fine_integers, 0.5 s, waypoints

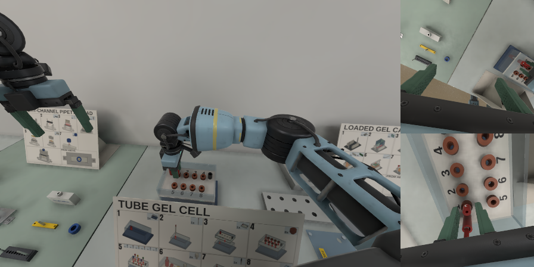R 495 20 974, 1 -1 -100, -96 28 -1, 30. L 505 298 1200, 0 0 -100, 0 -100 0, 110. Base. Camera 155 -15 1406, 79 -13 -60, -17 -99 0
49483,2012,97424,-18826,25127,-221,2965,50456,29816,120031,31402,9,34,11000,0,0,0

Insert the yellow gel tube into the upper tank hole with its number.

49324,-4160,102431,-18827,25132,-222,2965,50438,29824,120057,31401,9,40,11000,-10,13,1
